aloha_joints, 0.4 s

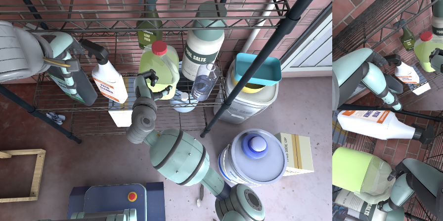R joints 32 39 -46 118 -12 -73 -10, 605 -248 224, 60 -69 -41, 75 66 0, 40, tips 15 9 124, 15 85 126, 6 44 74, -10 40 66. L joints 92 13 -75 99 56 -99 78, 550 -41 377, 0 0 -100, -100 0 0, 96, tips 15 12 123, 21 -106 124, 4 -106 125, -13 -107 122. Torso joints 241. Camera 261 -227 793, 38 -6 -92, -6 -100 4
[1.609, 0.225, -1.317, 1.721, 0.981, -1.734, 1.368, 1.00, 0.015, 0.012, 0.123, 0.021, -0.106, 0.124, 0.004, -0.106, 0.125, -0.013, -0.107, 0.122, 0.552, 0.674, -0.796, 2.055, -0.217, -1.267, -0.180, 0.42, 0.015, 0.009, 0.124, 0.015, 0.085, 0.126, 0.006, 0.044, 0.074, -0.010, 0.040, 0.066, 0.241]

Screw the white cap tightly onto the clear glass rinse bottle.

[1.608, 0.225, -1.318, 1.722, 0.980, -1.734, 1.368, 1.00, 0.015, 0.012, 0.123, 0.021, -0.106, 0.124, 0.004, -0.106, 0.125, -0.013, -0.107, 0.122, 0.356, 0.944, -0.773, 1.981, -0.205, -0.694, -0.079, 0.42, 0.014, 0.008, 0.124, 0.015, 0.084, 0.126, 0.006, 0.043, 0.074, -0.010, 0.040, 0.066, 0.241]
